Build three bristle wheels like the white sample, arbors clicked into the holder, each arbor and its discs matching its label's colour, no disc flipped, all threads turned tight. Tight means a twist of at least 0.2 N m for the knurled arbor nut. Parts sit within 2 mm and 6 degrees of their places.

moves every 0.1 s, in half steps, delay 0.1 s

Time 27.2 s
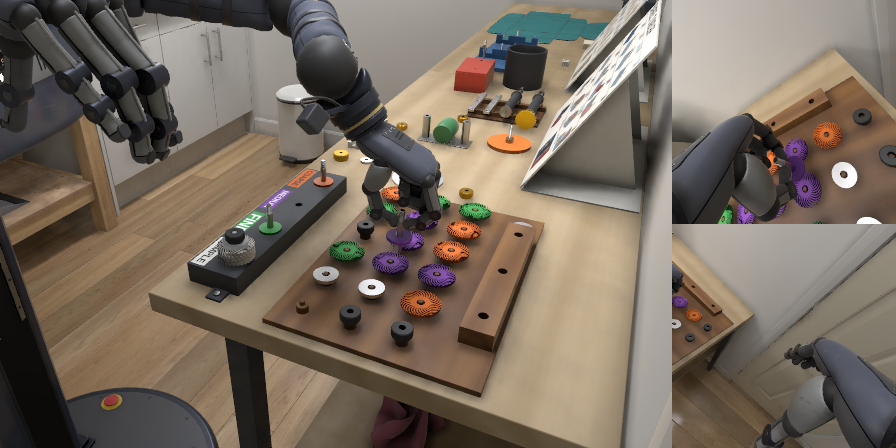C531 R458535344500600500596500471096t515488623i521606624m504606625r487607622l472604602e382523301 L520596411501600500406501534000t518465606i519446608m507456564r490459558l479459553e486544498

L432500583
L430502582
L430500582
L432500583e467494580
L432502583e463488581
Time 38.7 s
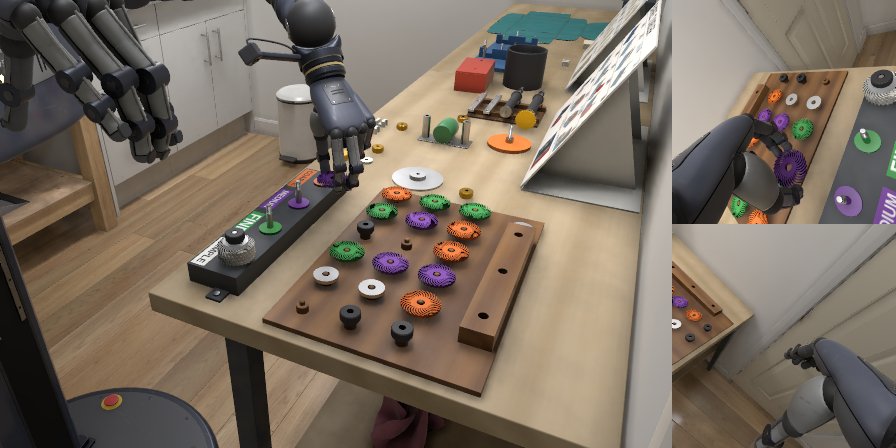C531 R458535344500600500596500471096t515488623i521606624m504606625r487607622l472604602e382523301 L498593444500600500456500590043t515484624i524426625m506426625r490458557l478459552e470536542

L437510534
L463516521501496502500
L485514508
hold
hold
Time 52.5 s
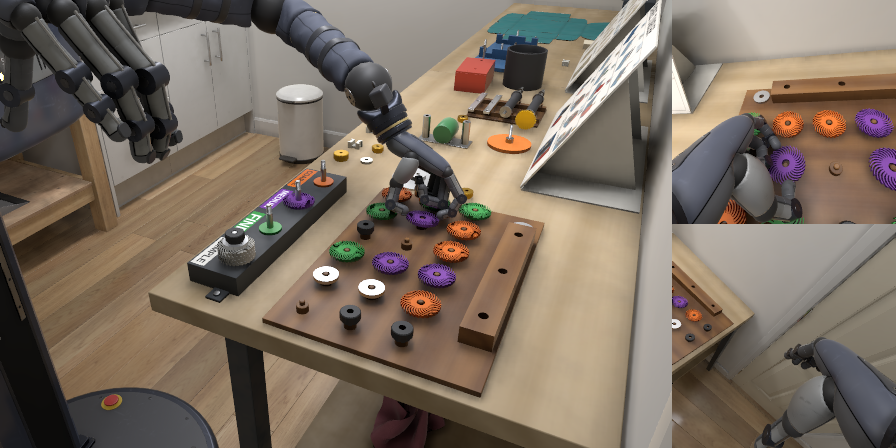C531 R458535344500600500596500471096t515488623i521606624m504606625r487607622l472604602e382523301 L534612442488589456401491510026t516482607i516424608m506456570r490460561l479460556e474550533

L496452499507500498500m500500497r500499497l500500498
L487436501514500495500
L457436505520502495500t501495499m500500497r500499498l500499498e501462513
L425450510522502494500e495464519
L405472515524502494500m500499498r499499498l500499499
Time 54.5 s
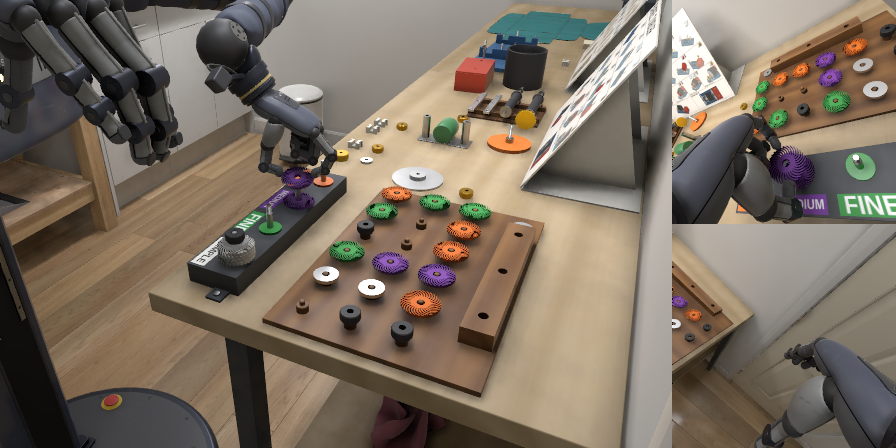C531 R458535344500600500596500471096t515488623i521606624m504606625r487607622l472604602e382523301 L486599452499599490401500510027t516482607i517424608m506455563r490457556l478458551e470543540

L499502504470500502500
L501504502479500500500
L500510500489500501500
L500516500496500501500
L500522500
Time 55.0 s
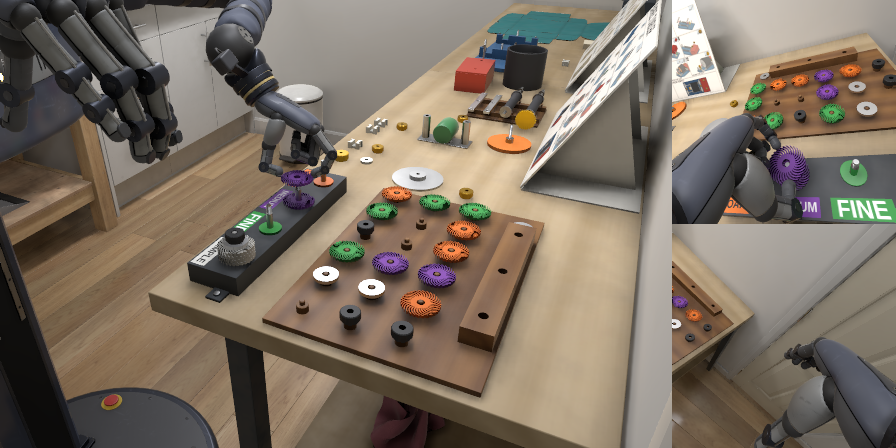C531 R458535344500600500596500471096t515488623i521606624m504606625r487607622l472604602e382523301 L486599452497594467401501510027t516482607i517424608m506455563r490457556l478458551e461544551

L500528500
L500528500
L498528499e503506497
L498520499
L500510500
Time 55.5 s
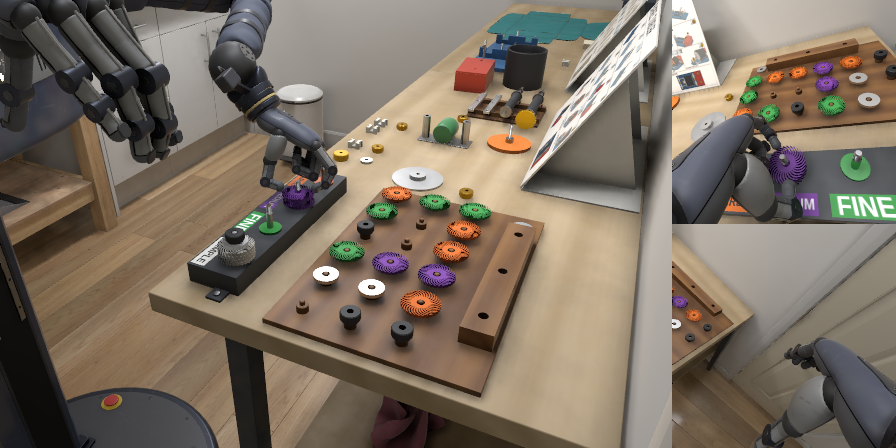C531 R458535344500600500596500471096t515488623i521606624m504606625r487607622l472604602e382523301 L486606452497594466401501510027t516482607i516424608m506455563r490457556l478458551e460546550

L500504500
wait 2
Lt500498499i500503499
Lt500499500i500501500
L500500500501502498500t499502500i500498500
Lt500503501i500497501
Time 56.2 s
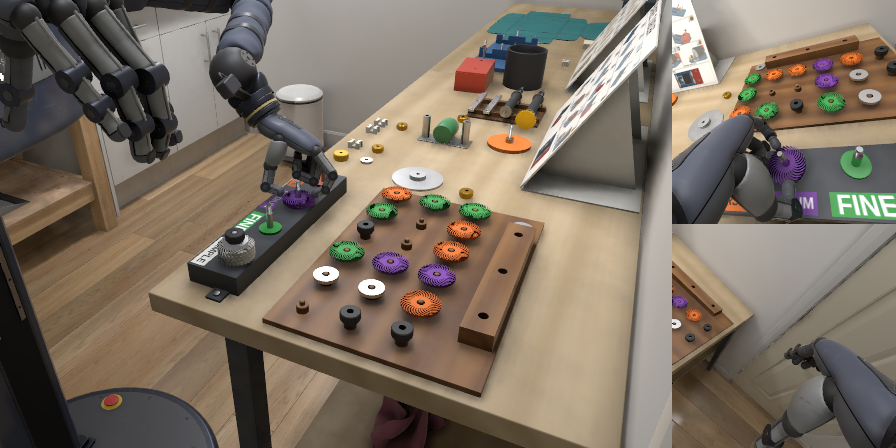C531 R458535344500600500596500471096t515488623i521606624m504606625r487607622l472604602e382523301 L486608452497594466401501510027t516482607i516424608m506455563r490457556l478458551e461547550

L498496499500500500500t499505504i499495504m500500501r500501501l500500501
L498490499499498502500m500501505r500502504l501502503
L500482500i499498502m500502507l500501503
L500476500t500501500m500501507r500501506l501502505
L500466500m500500506l500501503
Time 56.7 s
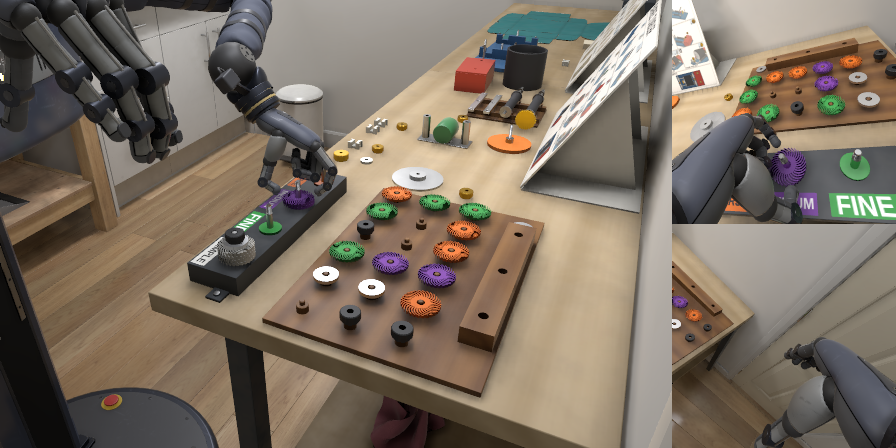C531 R458535344500600500596500471096t515488623i521606624m504606625r487607622l472604602e382523301 L486605452497594466401501510034t515487611i515419611m506457569r490459559l478460554e461546550

L500460500r500500502
L500454500r500500502l500500502
L500452500m500500501r500500502
L500458500
L500468500r500500502l501500501
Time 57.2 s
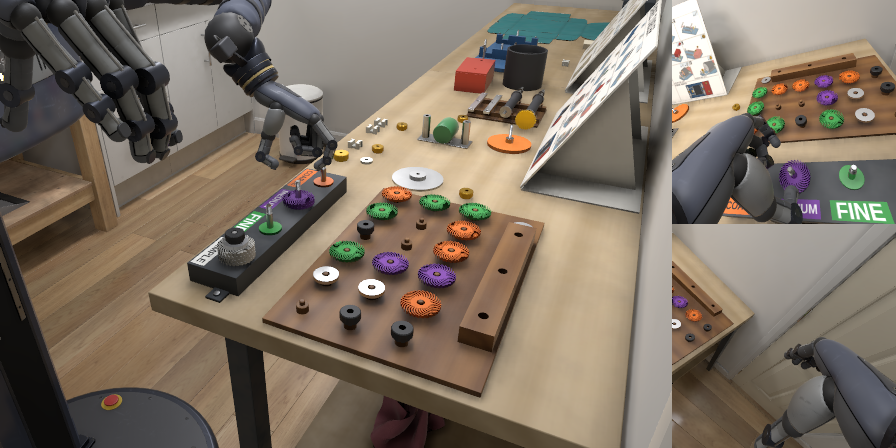C531 R458535344500600500596500471096t515488623i521606624m504606625r487607622l472604602e382523301 L486594452497594466401501510034t515487610i515419611m506457574r490459564l478461558e461542551

L500484500l501500501
Lr500501501
L500500500l500500501
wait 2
Lt500502503i500497504m500500504
Lt501508510i502489511m499495523
Lt502516513i503481512m499471544
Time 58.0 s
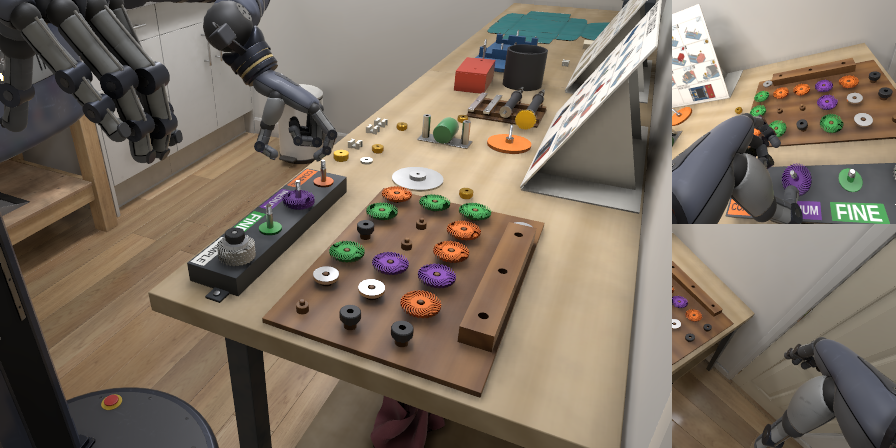C531 R458535344500600500596500471096t515488623i521606624m504606625r487607622l472604602e382523301 L486591452497594466401501510035t515488611i515418613m506457575r490460566l479461560e461540552

Lt498521509i505481507m500446544
Lt500516503i506491503m501446525
Lt499507500i506496500m501465506
Lt500503500m501485500
hold
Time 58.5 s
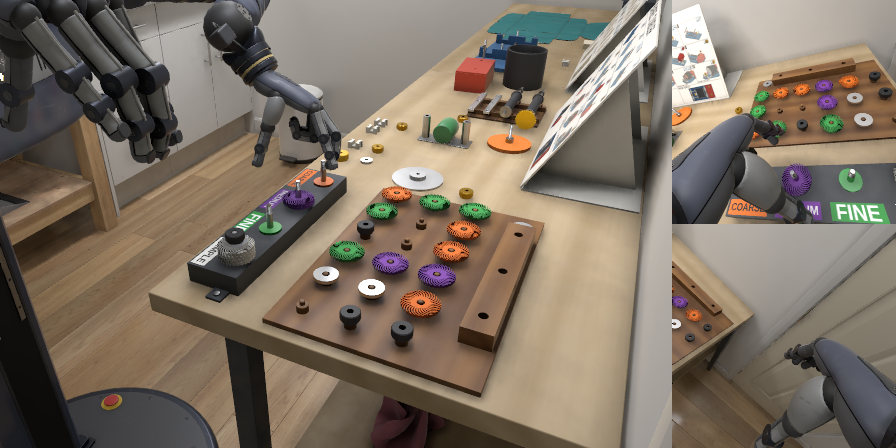C531 R458535344500600500596500471096t515488623i521606624m504606625r487607622l472604602e382523301 L486591452497594466401501510096t515511623i522396625m506399626r490460566l479461560e461540552

L503498497501502498500t500497501i500504501m500504500
L517500482503516497500t500489501i500512500m500512499
L533502462508532494500t500485501i500510500e527492476
L554504438511550491500t500488500i500507499m500512500e543488458
L567504421515564490500t500491499m500506500
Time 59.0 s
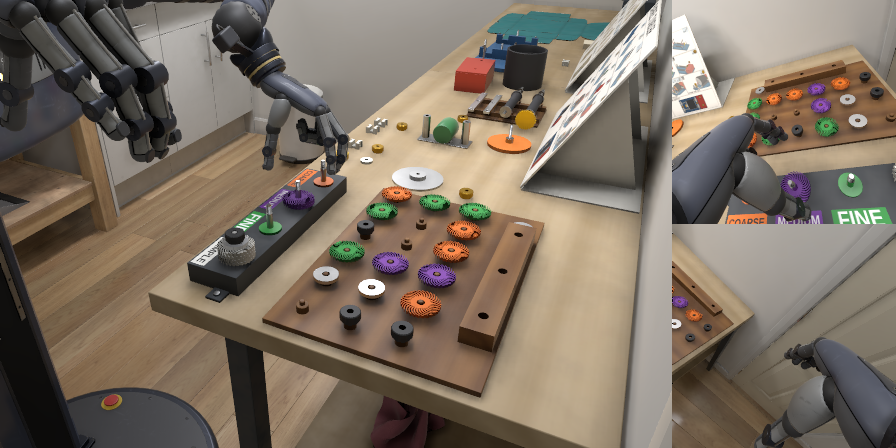C531 R458534344500600500596500471096t515488623i521606624m504606625r487607622l472604602e382523301 L489591448496595469402503522080t515501625i524408626m506404625r490460566l479461560e463540549

L573504414516570488500t500495500i500504500m500505500
L574506413514572485500m500504500
L571512416514570485500i500503499m500503500
L567520421514568485500t500496500i500499500m500501500
L556534432514562487500t500492500i500501500m500503500r500499498l500500498
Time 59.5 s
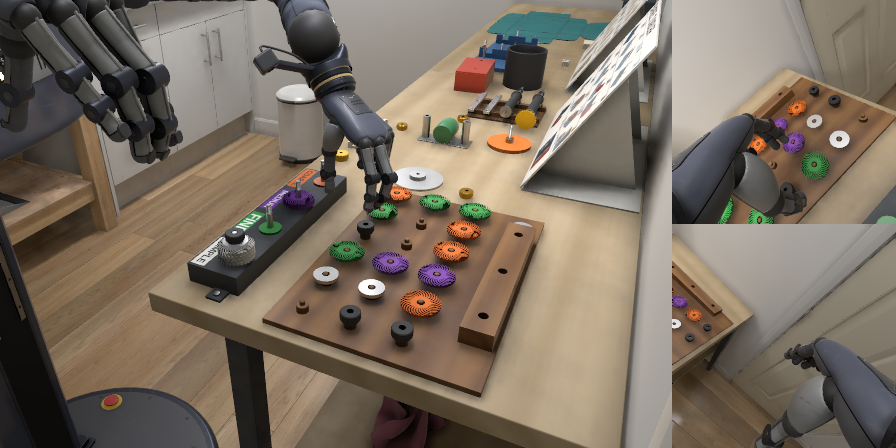C531 R458535344500600500596500471096t515488623i521606624m504606625r487607622l472604602e382523301 L508593427493599487434505575064t515493624i524413625m506413625r490460566l479461560e478536529

L544548446511556489500t500501500m500501500r500500501l501500500
L529552462508546492500m501500500r500500501
L519544476506534493500m500499500l500500501e511520451
L510526488504520495500e505510474
hold
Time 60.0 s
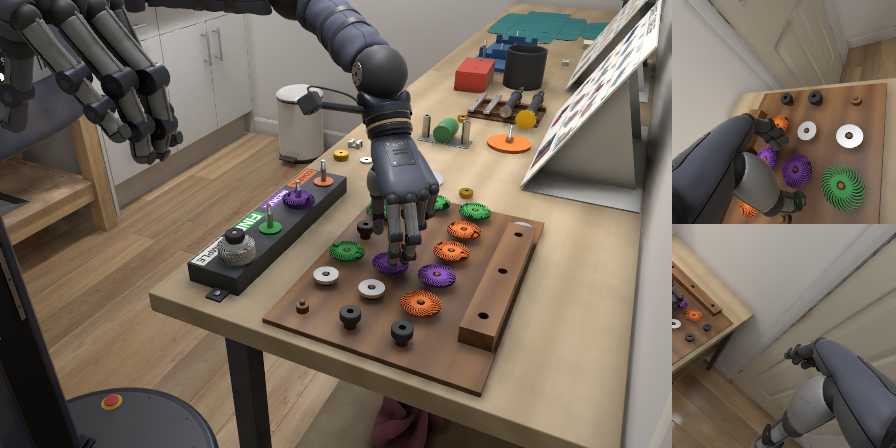C531 R458535344500600500596500471096t515488623i521606624m504606625r487607622l472604602e382523301 L519604414498600500476500597063t515492624i523413625m507414625r490460566l479461560e485540510

hold
hold
hold
hold
L501510502t500495500i500505500m500505500
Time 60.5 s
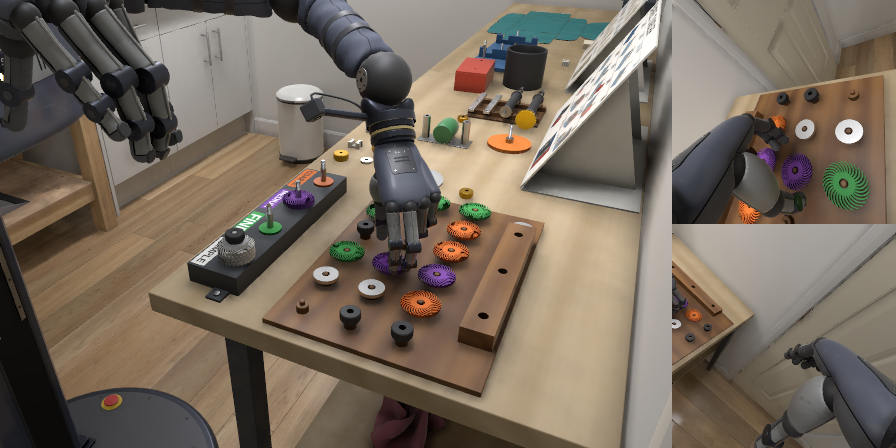C531 R458535344500600500596500471096t515488623i521606624m504606625r487607622l472604602e382523301 L519605413500600500479500598064t515492624i523413625m506414625r490460566l478461560e485540508

L501520502
L499522502t500495500i500505500m500505500
L499518502t500496500i500505500m500505500
L502514501t500496500i500505500m500505500
L500508500t500496500i500505500m500505500
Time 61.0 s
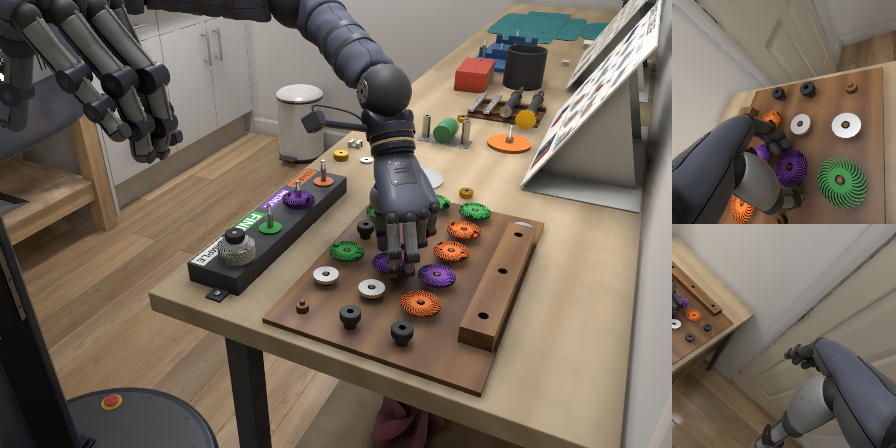C531 R458535344500600500596500471096t515488623i521606624m504606625r487607622l472604602e382523301 L519610414500600500479500598050t515486624i523421625m506421625r490460566l478461560e485542508

L500504500t500496500i500505500m500505500
Lt500496500i500505500m500505500
Lt500499500i500501500m501500500
Lt500494499i500502499m500501499r500500499l501500499
L500494500t500490499i500503499m500503499r500500497l501500497
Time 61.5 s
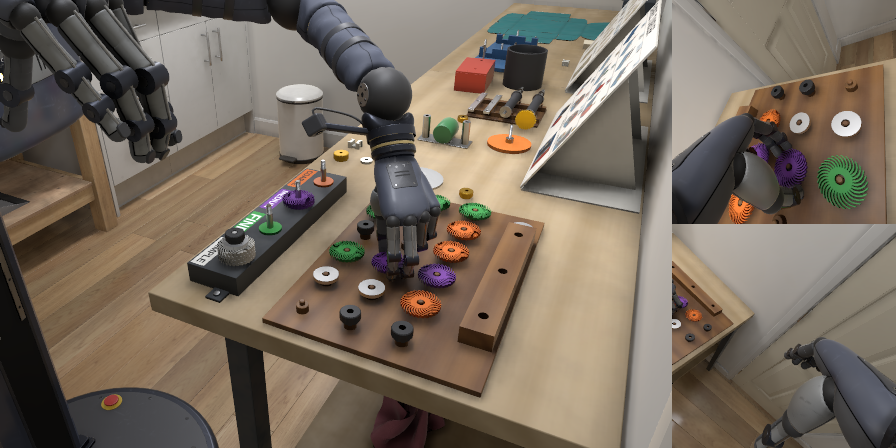C531 R458535344500600500596500471096t515488623i521606624m504606625r487607622l472604602e382523301 L519611414500600500479500598044t515485625i524425626m506425625r490460566l478461560e485543508

L498486499
L500478500t501491499i499505500m500505499r500500497l501500497
L499470502r500500497
L497450503i499506499r500500497l500500498
L491434510r500500497l500500498
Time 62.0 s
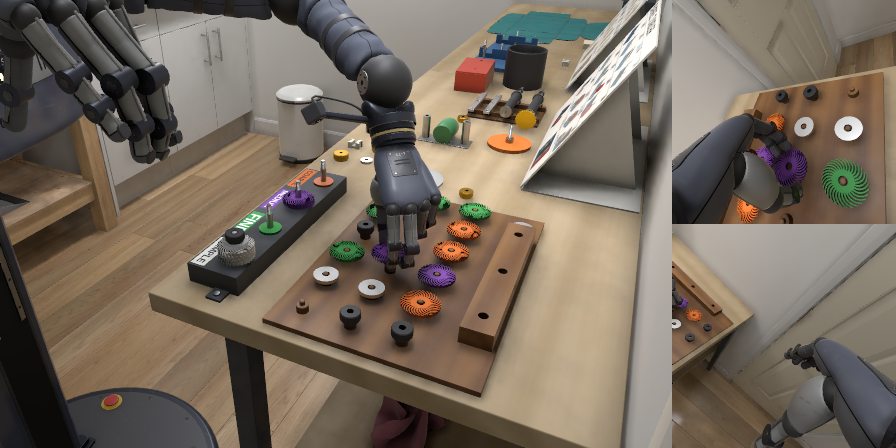C531 R458535344500600500596500471096t515488623i521606624m504606625r487607622l472604602e382523301 L519605414500600500479500598042t515483625i524425626m506426625r490460562l479461556e485541509

L470438533e492460543
L449452558r500499497l500499498e480462571
L434474575
L428492582
L425500583r499499498l500499498
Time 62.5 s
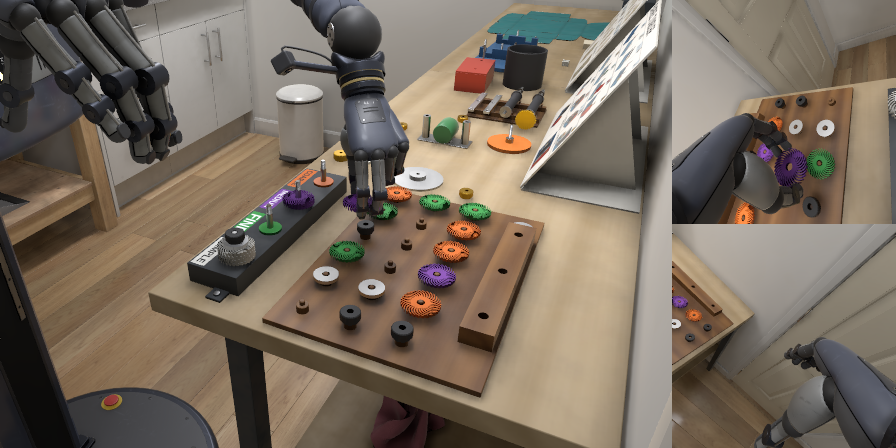C531 R458535344500600500596500471096t515488623i521606624m504606625r487607622l472604602e382523301 L508593427500600500479500598042t515483625i523425625m506426625r491459558l479460553e481533523

L427500584
L428502582
L431504576i500505500r500498499e441492573
L447510558
L468516535
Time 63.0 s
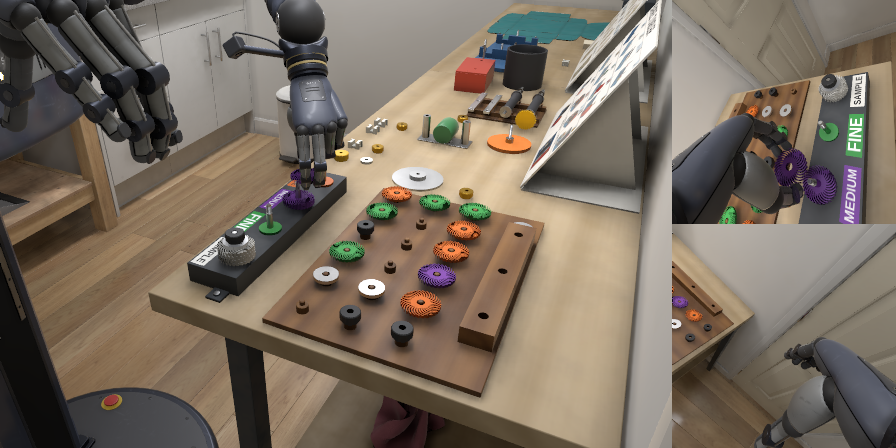C531 R458535344500600500596500471096t515488623i521606624m504606625r487607622l472604602e382523301 L489593448500600500479500598042t515483625i524425626m506426625r490458556l478459551e467532546

L486514515
L497506503
hold
hold
L502502501
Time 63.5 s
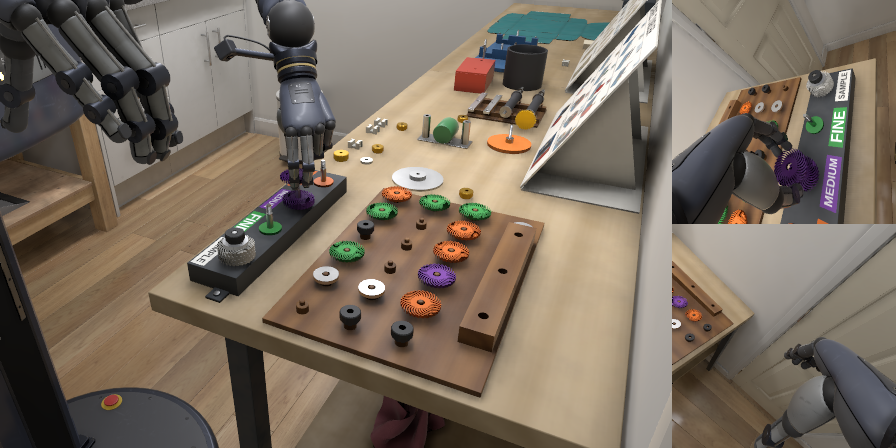C531 R458535344500600500596500471096t515488623i521606624m504606625r487607622l472604602e382523301 L486596451500600500479500598042t515483625i524425626m506426625r490457556l478459551e463532551

L504504501
L504504501
L502504501
L500510500
L500516500
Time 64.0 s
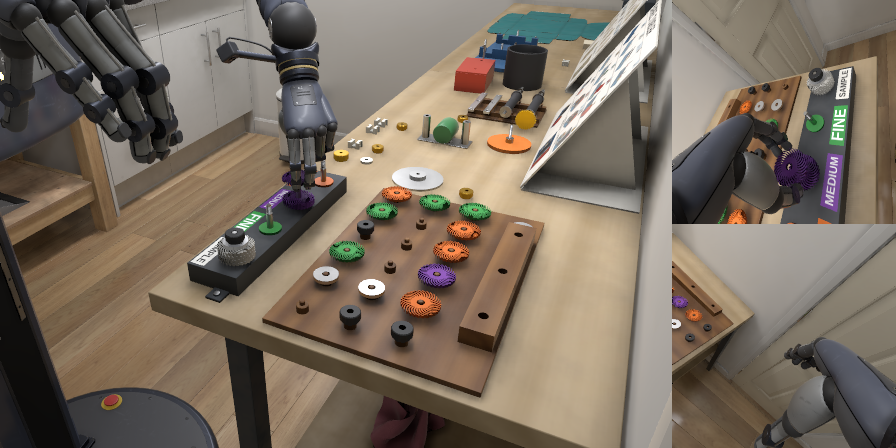C531 R458535344500600500596500471096t515488623i521606624m504606625r487607622l472604602e382523301 L487597451500600500479500598042t515483625i524425626m506426625r490457556l478459551e463533550

L500520500
L500522500
L500522500t502491499i499505499l500499500
L500522500
L500516500
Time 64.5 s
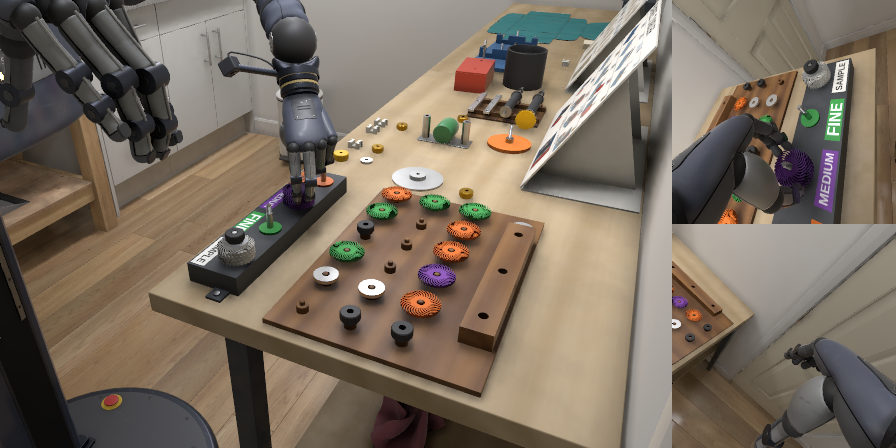C531 R458535344500600500596500471096t515488623i521606624m504606625r487607622l472604602e382523301 L487602451500600500479500598042t516483625i524425626m506426625r490457556l478458551e463535550

L500510500
hold
hold
hold
Lt500495500i500502500m500502500
L500502500500502500500t500501500i500501500m500501500
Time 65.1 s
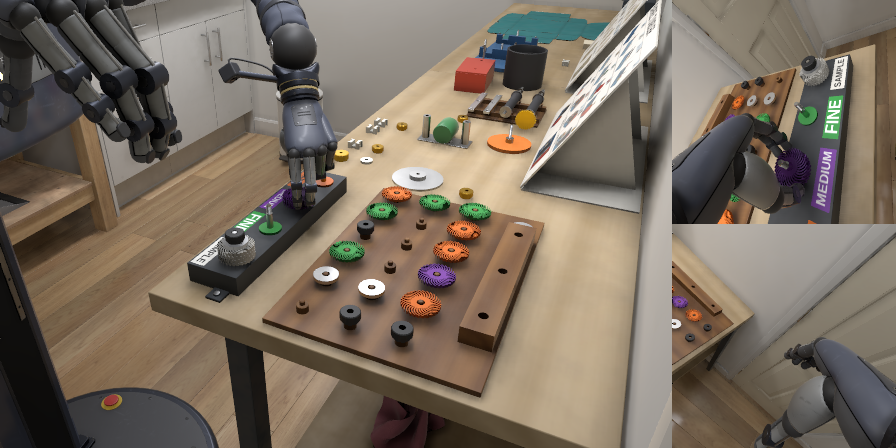C531 R458535344500600500596500471096t515488623i521606624m504606625r487607622l472604602e382523301 L487604451500600500479500598042t516483625i524425625m506426625r490457556l478458551e463536550

Lt500501500i500498500m500498500
L500500500t500503500i500497500m500497500
L500496500t500503500i500496500m500496500
L500488500500498500500t500507500i500492500m500492500r500501502l500501501
L500474500t499507500i500491500m500491500r500504503l501502505
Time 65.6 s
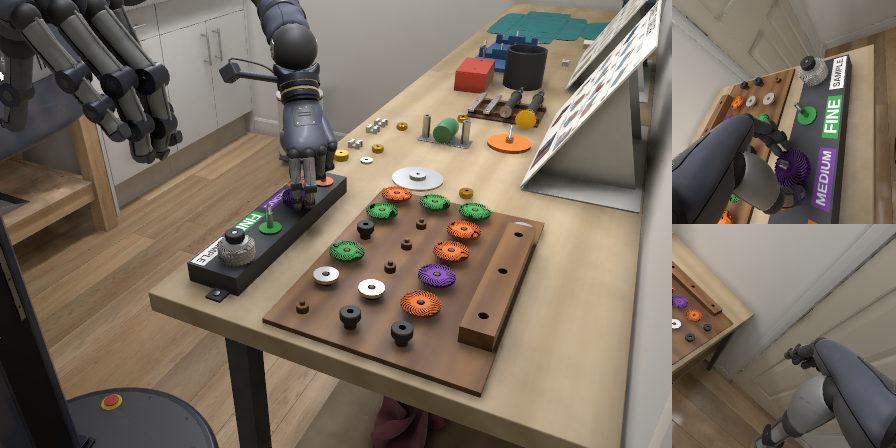C531 R458535344500600500596500471096t515488623i521606624m504606625r487607622l472604602e382523301 L487604451500600500480500598049t516486625i524422626m506423625r490457556l478458551e464536549

L503460497t499505500r500501505l500501503
L520456481500496500500r500501504l501501505
L542460460500492500500r500499505l501501504
L563476438500490500500e554488438
L577492426500488500500r500500503l500501502
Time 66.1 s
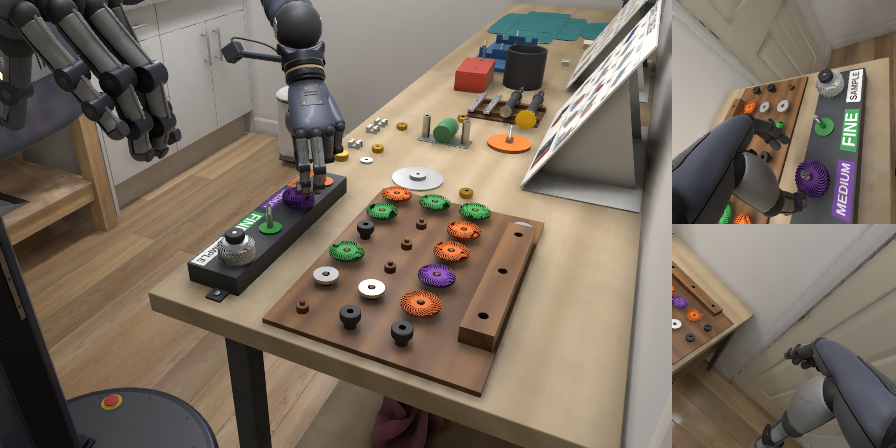C531 R458534345500600500596500471096t515488623i521606624m504606625r487607622l472604602e382523301 L491595447500600500476500597064t515493625i524414626m506414625r490459562l479460557e466533547

L581500423500488500500t500499500
L581500423500488500500r500500502l500500501
L581500423501488498500r500501501
L581500423501488498500e539502411
L579508424501488498500e534506408
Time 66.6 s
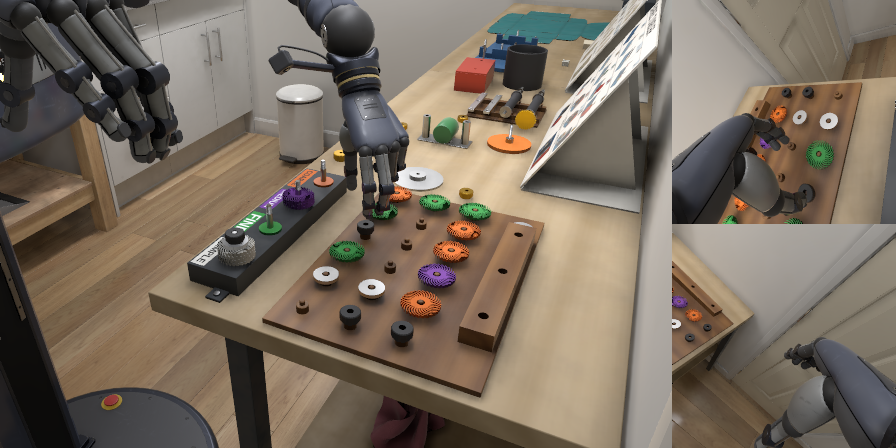C531 R458535344500600500596500471096t515488623i521606624m504606625r487607622l472604602e382523301 L512593427499600500466499594064t515493625i524413626m506414625r490459566l478461559e481533524

L576516428499488498500e527508408
L565532439499490498500
L553542452499490498500
L536550466500492500500
L527544478501494498500
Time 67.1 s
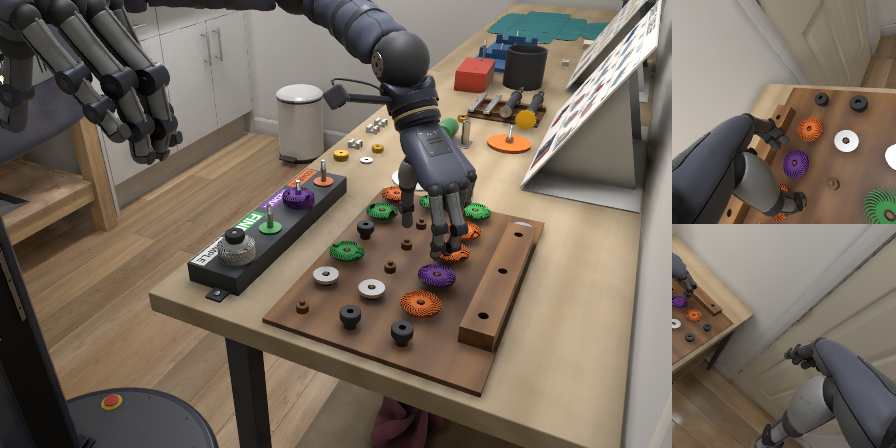C531 R458535344500600500596500471096t515488623i521606624m504606625r487607622l472604602e382523301 L530599409499600500457499590064t515493625i524413626m506414625r490460566l478461559e487537502

L513528489
hold
hold
hold
hold
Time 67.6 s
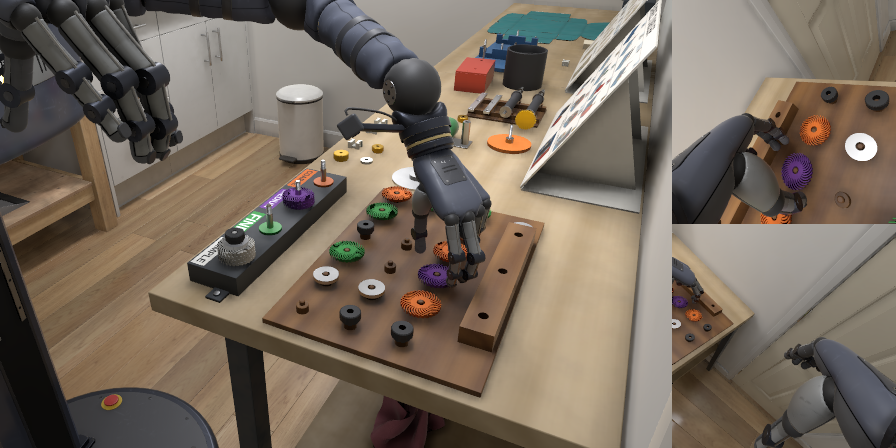C531 R458535344500600500596500471096t515488623i521606624m504606625r487607622l472604602e382523301 L534605406500600501454499589064t515493625i524413626m506414625r490460566l478461559e487540496

L502510501t500497500i500503500m500504500
L501520502t500496500i500504500m500505500
L499524502i500504500m500505500
L500518500t500497500i500504500m500505500
L498514499t500497500i500505500m500505500
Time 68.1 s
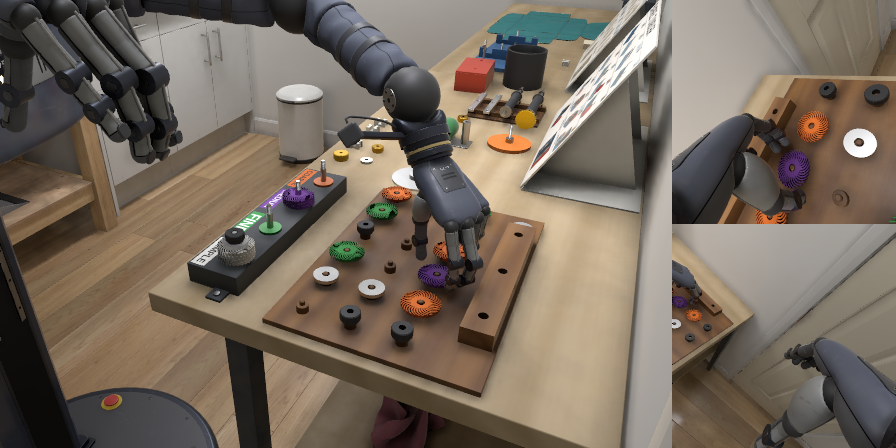C531 R458535344500600500596500471096t515488623i521606624m504606625r487607622l472604602e382523301 L534609406500600500454500589056t515489625i524417626m506419625r490460566l478461559e487542496

L500508500t500496500i500505500m500505500
L500504500i500505500m500505500
Lt499496500i500506500m500505500
Lt499500500i500506500m500502500
L499498502i500503500m500499500
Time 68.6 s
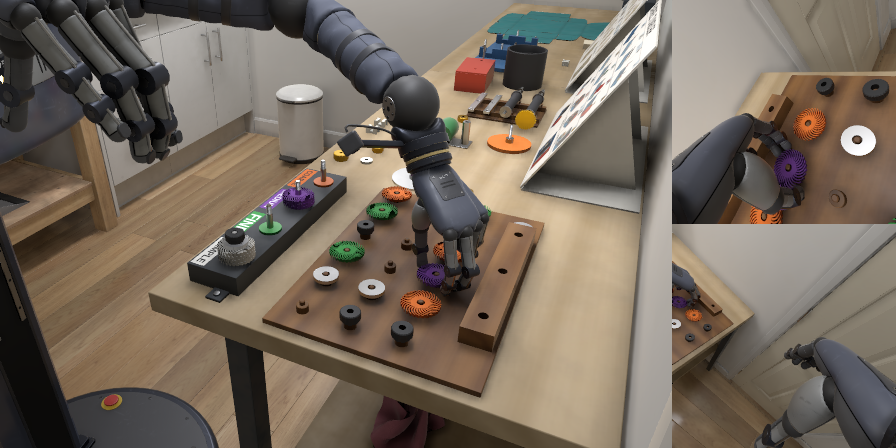C531 R458535344500600500596500471096t515488623i521606624m504606625r487607622l472604602e382523301 L534611406500600500454500589046t515486625i524425626m506426626r490460566l478461559e487544495

L499492502t501495499m500503499
L499486502t501490499i499503499m500505499r500500498l501500498
L499478502i499505499r500500497
L499472502t500490499i499506499m500506499r500500497l501500497
L497450503r500500497e501470513
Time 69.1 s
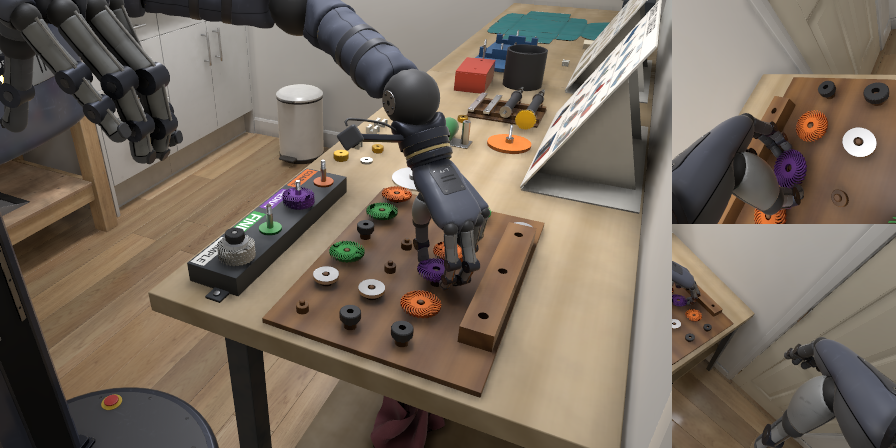C531 R458535344500600500596500471096t515488623i521606624m504606625r487607622l472604602e382523301 L534608406500600501454500589044t515485625i524426626m506426625r490460564l479461558e487542496

L489432509r500500497l501500498e502458521
L464434534r500500497l500500498e498456553
L436456559e490464582
L423476574r500499497l500500498
L418492579499500502500
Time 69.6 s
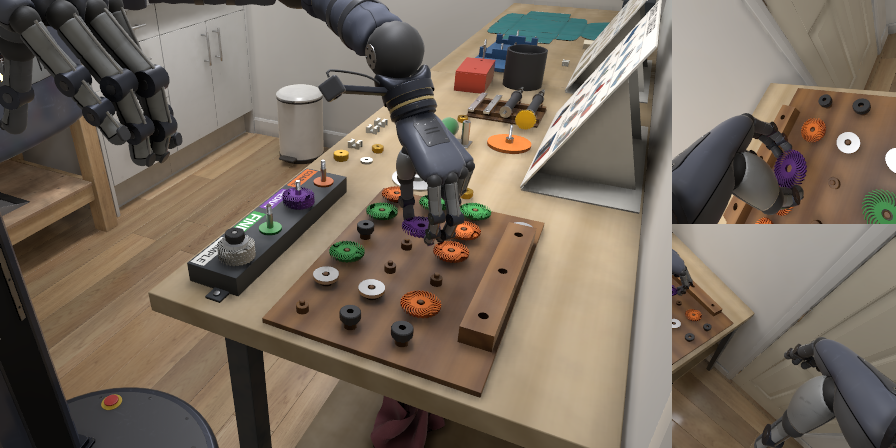C531 R458535344500600500596500471096t515488623i521606624m504606625r487607622l472604602e382523301 L527594413501600500454500589043t515485625i524427626m506427626r491460560l479461554e486533507

L416500580i500505499l500499498
L414502580r499499498
L414502580e452496591
L414500580e447494585
L414500580r500498499l500499499e442494582
